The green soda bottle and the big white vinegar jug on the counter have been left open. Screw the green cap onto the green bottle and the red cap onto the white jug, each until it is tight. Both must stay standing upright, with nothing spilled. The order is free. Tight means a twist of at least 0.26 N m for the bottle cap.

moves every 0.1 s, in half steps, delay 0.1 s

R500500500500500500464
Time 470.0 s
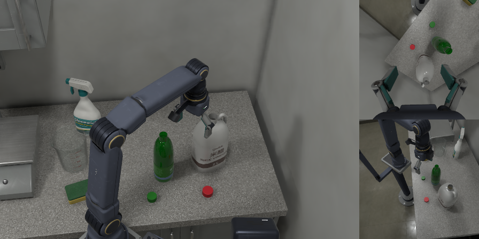C547 R516753478500600500420500560096e462706428

R504506500500496500500
R512514500500490500500
R518534502500478500500
R522556502500462500500
R526574500500450500500
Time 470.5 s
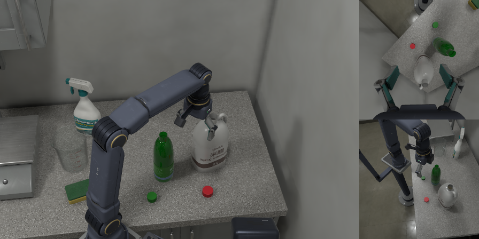C547 R520761478500600500411500545084e464707429

R526588500500440500500
R524594500500432500500
R524594502502430498500
R524596502502432498500
R522596500500432498500
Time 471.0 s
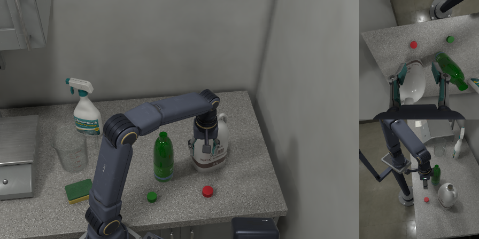C547 R527790479500600500403500477060e471709434

R520594500500430498500
R520594500500430500500
R518588500500430500500
R512576500502432498500
R508562500502438498500
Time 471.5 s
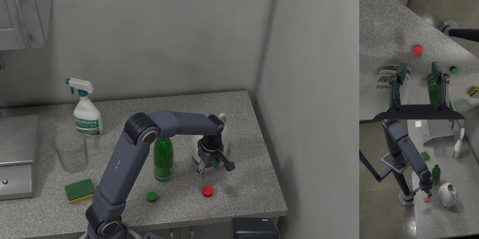C547 R531812479499600500433500425060e483714439

R506550502500446498500
R502536500500460500500
R500524500500476500500
R500514500500488500500
hold
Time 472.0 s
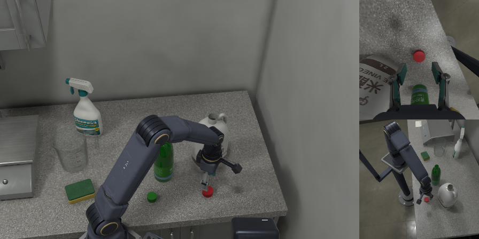C547 R532822479500600500462500408060e489717441

hold
hold
hold
R502510500500500498494
R502522498
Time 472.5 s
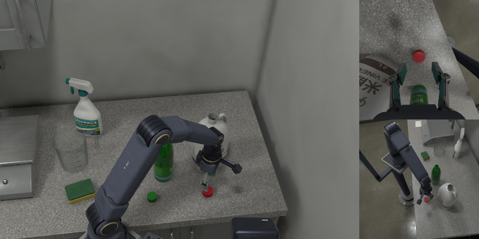C547 R532822479500600500462500408060e489718441

R500534498
R500544498
R500540500502500500500
R500532500
R500522500
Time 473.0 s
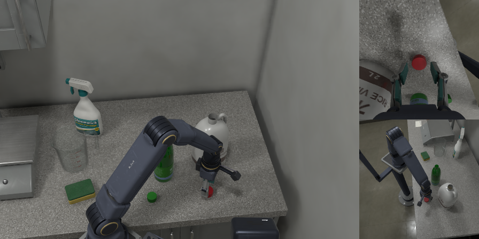C547 R532833479500600501462501408054e494721444

R500512500
R500506500
hold
hold
R500498500500500500460
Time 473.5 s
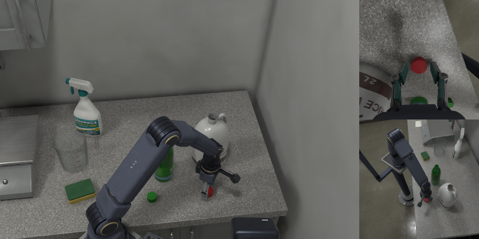C547 R532834479500600501462501408054e495722444

R500498500500500500460
R500500500500500500460
hold
hold
R500500500500500500460
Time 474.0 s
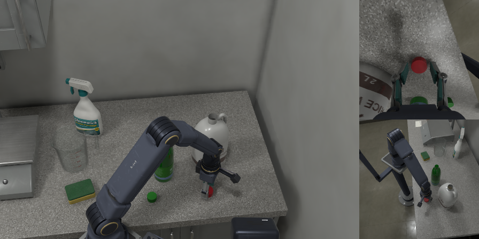C547 R532834479500600501462501408045e495722444

R500500500500500500460
R500500500500500500461
hold
hold
hold
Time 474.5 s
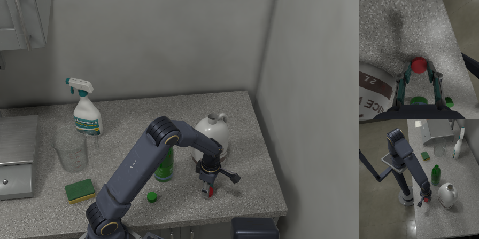C547 R532834479500600501462501408038e495722444

hold
R500484500498500500500
R500462500
R498432502500496500500
R496408504500492502500
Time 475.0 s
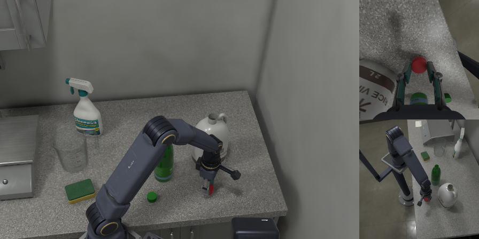C547 R532826479501600500463500407038e490719442

R494392508498486502500
R490386510498480500500
R488384516500476500500
R488386524500472502500
R488388532500470502500
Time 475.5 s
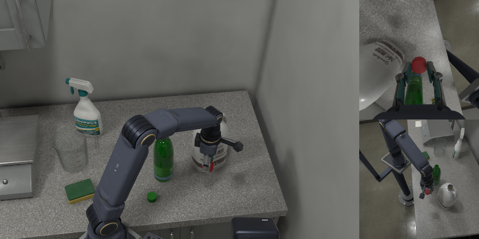C547 R530794483500600500482500402038e478711435

R488390540500472500500
R492396552500472500500
R496404564498470500500
R502426578498470502500
R508448584500472502500
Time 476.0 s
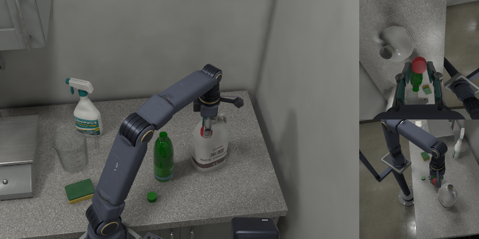C547 R528767498500600499509499400038e481714440

R512476578502474500500
R514496564502478500500
R510508546500486500500
R504510528500492500500
R502508514
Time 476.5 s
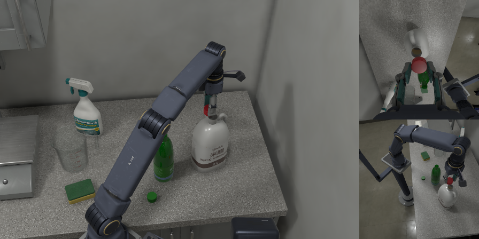C547 R531765514500600500526500403038e489723453

hold
hold
hold
hold
R510504502
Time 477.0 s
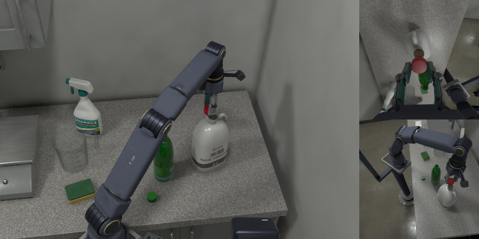C547 R531765514500600500526500403038e489723454

R516510504
R516520504
R514526502
R508528502
R502524500
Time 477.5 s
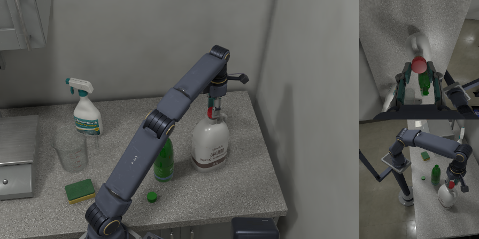C547 R534771515500600500526500403038e492725455

R500520500
R500516500
R500510500
R500506500
hold
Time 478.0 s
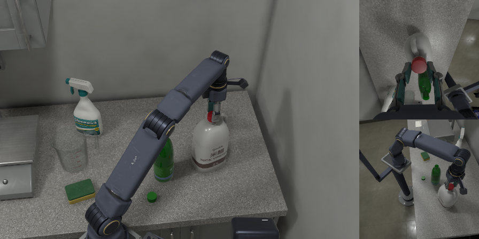C547 R534775515500600500526500403038e491725454

hold
hold
R500504500500506498500
R500508500500518498500
R500514500498538500500
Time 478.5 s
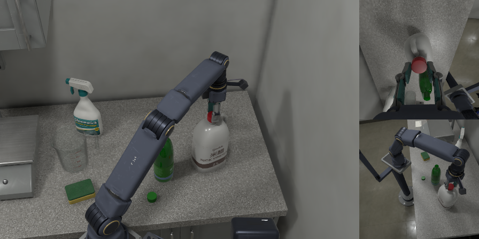C547 R534775515501600501520501402038e491724453

R500518500498562500500
R500522500500580500500
R500522500500592502500
R500522500498598502500
R500522500498600502500
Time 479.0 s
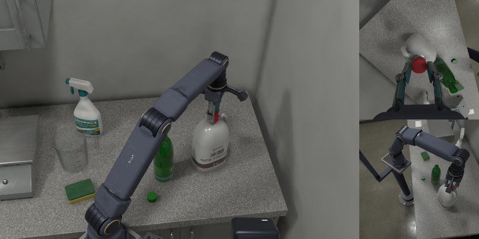C547 R534775515501600500447501415038e489724455

R500522500500600502500
R500522500500600502500
R500524500498600502500
R500522500498600502500
R500522500498600502500
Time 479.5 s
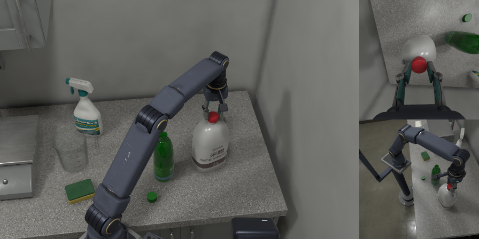C547 R534775515501600501400501494038e486723457

R500522500498600502500
R500524500500600502500
R500524500500600502500
R500522500498600504500
R500522500500602504500
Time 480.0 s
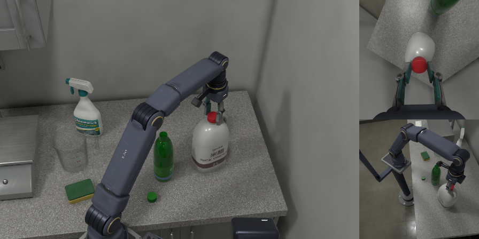C547 R534775515501600500437500578038e483724460

R500522500500602502500
R500524500500600502500
R500524500500600502500
R500524500500600502500
R500522500502600502500
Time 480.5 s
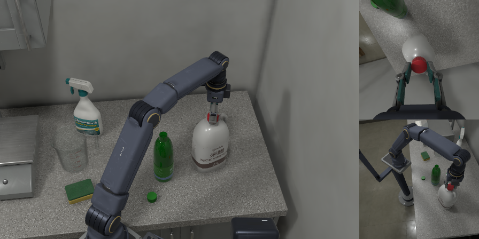C547 R534775515501600500528500596038e481724463

R500522500502600502500
R500524502502600502500
R500522502500594500500
R500522502500584500500
R500522502500572500500
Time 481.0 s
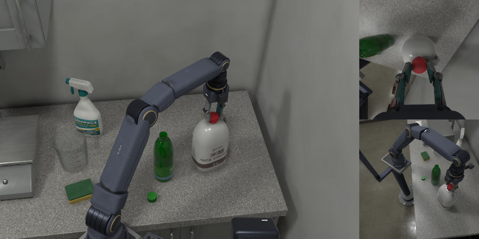C547 R534775514500600501592500540038e479725465

R500522502498558500500
R500522502498546500500
R500522500500534500500
R500522500498522500500
R500522500498512500500
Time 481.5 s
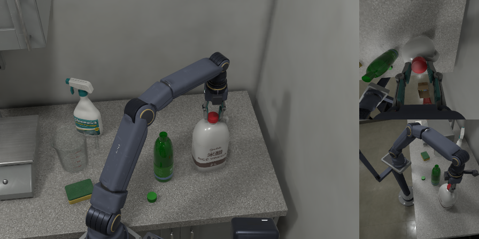C547 R534775515500600501600500504038e478725465

hold
hold
R500514502
R500506502498504500517
R500502500
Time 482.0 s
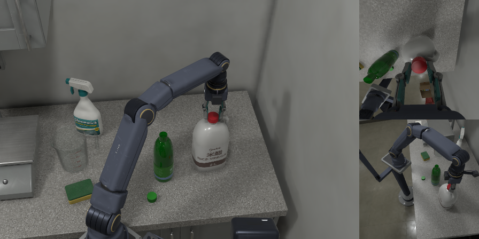C547 R534775515500600501600500503038e478725466

R500498500
hold
hold
hold
hold
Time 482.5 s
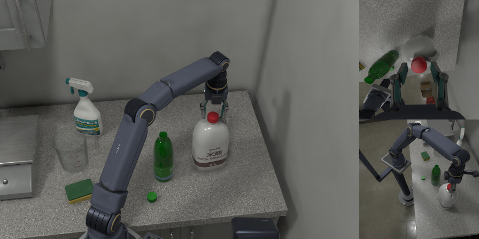C547 R534775515500600501600500502055e478725466

hold
hold
R498490500500498502505
R496478498498496502500
R492466494498496500500
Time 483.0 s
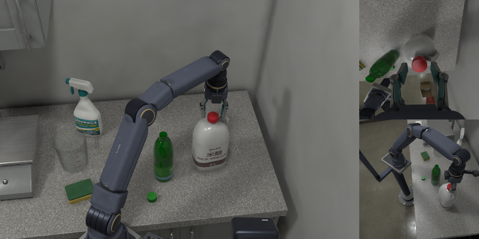C547 R534773514499600500600501504055e478726466

R486456486500496500500
R472450474500490500500
R458450462500484500500
R446462452500474500500
R440476448500464500500
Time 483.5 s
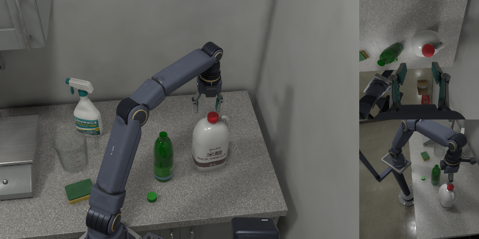C547 R523760504500600500598500521060e470717456

R438488446500452502500
R438498444498442502500
R438508444498436500500
R438518446498430500500
R440528448498428500500
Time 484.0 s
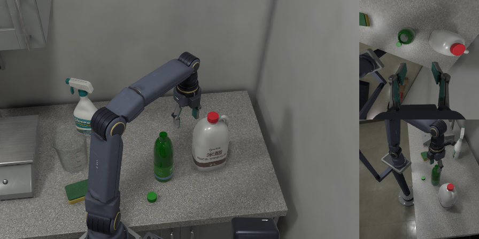C547 R507761491500600500574500567060e459707434

R442534450500426502500
R444540454500426502500
R446548458498428500500
R452556460498428500500
R458562464500426502500
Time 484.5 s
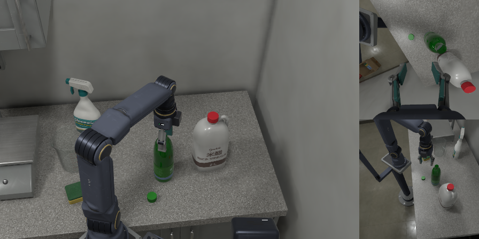C547 R491776477501600500504500600060e454705415

R464568470500426502500
R466572476498428500500
R472574480500428500500
R480578484500426500500
R484580490500426500500
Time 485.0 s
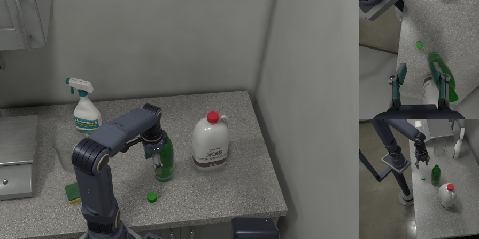C547 R484795472501600500444501583060e454705411

R488580494500428500500
R494576498500428500500
R498570500500430500500
R500562500500438500500
R500552502500448500500
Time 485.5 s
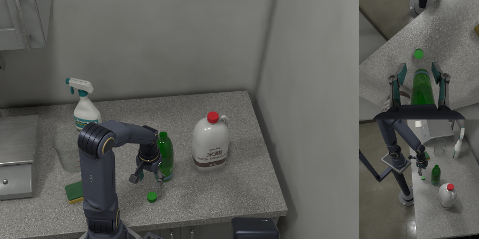C547 R482816471500600499405501530060e456705426

R500542504502458500500
R500534502502466500500
R502524500500478500500
R502514500500488500500
R500506500500494500500
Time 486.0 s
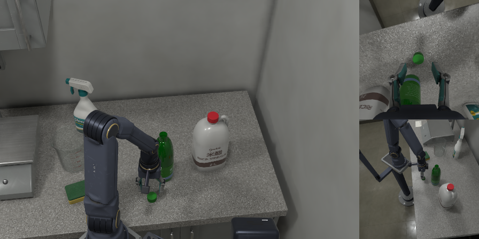C547 R482824471500600500400500502060e457707435

hold
R500500500
hold
hold
R502510502500500500490
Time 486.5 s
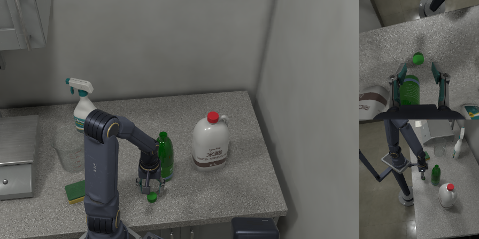C547 R482824471500600500400500501060e457707435

R502522502
R502532500e502510540
R502540500e506514548
R502538500e512514542
R500530500e512512530
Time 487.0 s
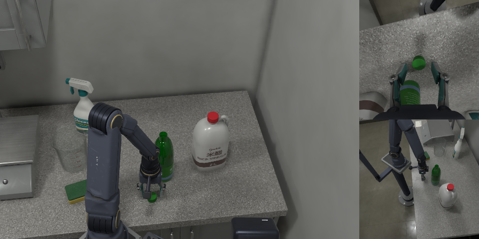C547 R483833472500600500400500501051e459710446

R500520500e508508518
R500512500e506504510
Re504502504
hold
hold
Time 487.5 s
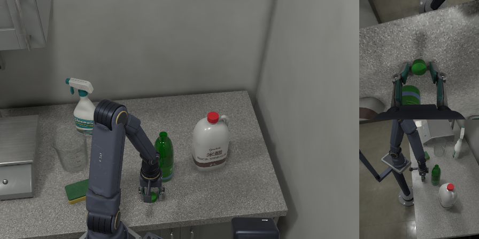C547 R483836472500600500400500501050e460712449

R500500500502500500460
R500500500502500500460
R500500500500500500460
hold
hold
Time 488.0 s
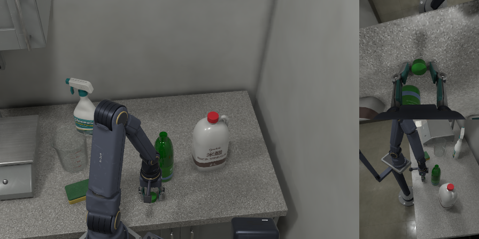C547 R483836472500600500400500501050e461712449

hold
hold
R500500500500500500460
R500500500500500500461
hold
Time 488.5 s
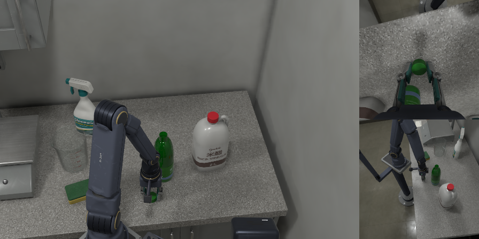C547 R483836472500600500400500501034e461712449

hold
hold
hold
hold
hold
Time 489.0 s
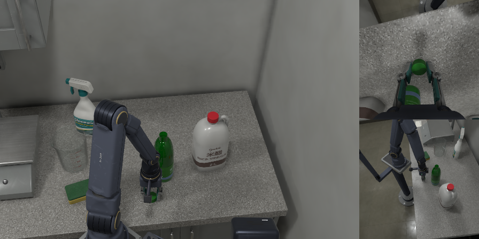C547 R483836472500600500400500501033e461712449

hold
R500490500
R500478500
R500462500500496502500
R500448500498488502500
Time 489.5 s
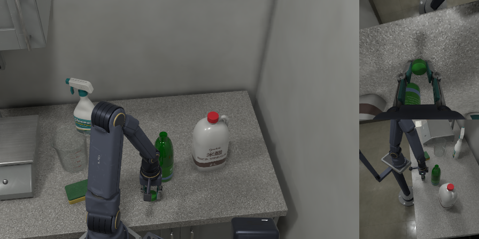C547 R483831472500600501400500500034e459709444

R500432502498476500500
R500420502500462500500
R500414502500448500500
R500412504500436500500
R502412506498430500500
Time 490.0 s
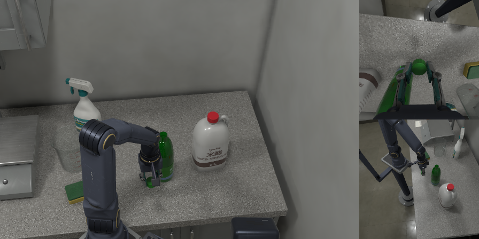C547 R483809472500600501408500460035e455705421

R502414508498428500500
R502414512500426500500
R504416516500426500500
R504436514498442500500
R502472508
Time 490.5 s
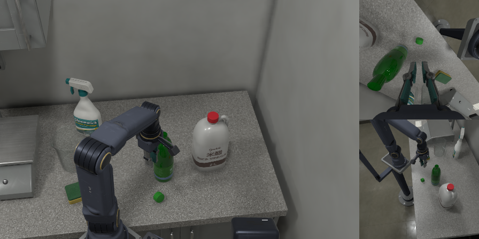C547 R484786475500600500452500412000e455706411

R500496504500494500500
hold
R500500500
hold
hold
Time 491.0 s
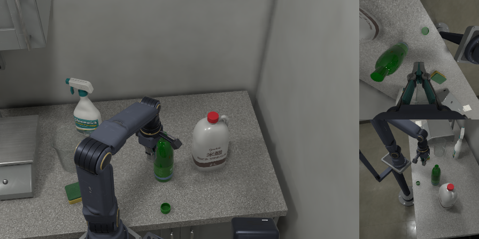C547 R484786476500600500453500412000e455705411

R506510490496500494540
R512524480492500484540
R518548472486500472540
R524572464480500460540
R526590462476500452540
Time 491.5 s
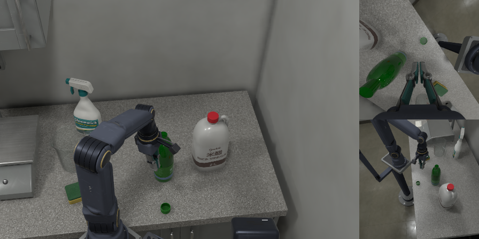C547 R488797469520597489453500412011e454705414

R524596462476498450540
R520592468476498452540
R516582476474498452500
R512570482474498452500
R506554490478498456500e452566648
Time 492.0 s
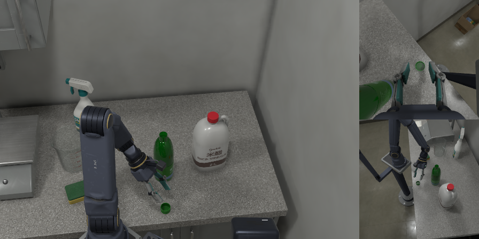C547 R493821461561572468454500411055e451712450

R502536496484500468500
R502522500492500480500
R502510500496500490500
R500502500
hold
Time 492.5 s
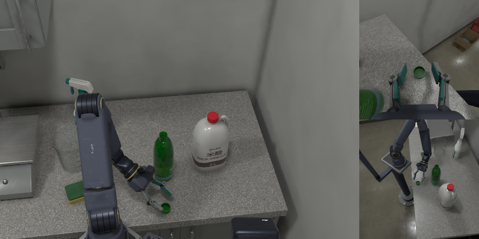C547 R494827461573557463454500411059e443722467

hold
hold
R502514500500500502500
R502528500
R502534498
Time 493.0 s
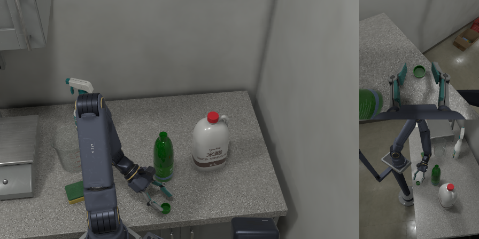C547 R494830461573557463454500411059e443724470

R500536500
R500528500
R500516500
R500508500
hold
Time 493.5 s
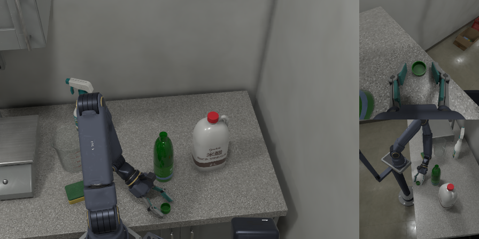C547 R494836461573557463454500411059e442730476

hold
R500500500500500502460
R500500500500500502460
R500500500500500500460
hold
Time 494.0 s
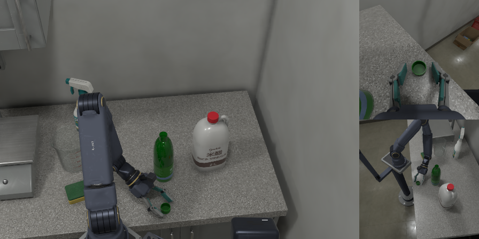C547 R494836461572558463454500411058e442729476

R500500500500500500460
R500500500500500500460
R500500500500500500460
R500500500500500500465
hold
